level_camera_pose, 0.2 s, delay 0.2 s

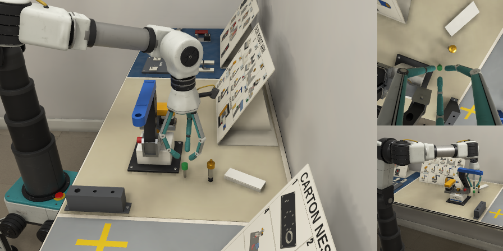R -17 600 782, 1 100 0, -22 0 -98, 29, tips 0 -21 199, 18 11 199, -18 10 199. Base. Camera 686, -1 55 84, 100 1 0
R496650446501600500478500402029t500500500i500500500m500500500 B500500500

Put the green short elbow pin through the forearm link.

R495652445500600499478499402029
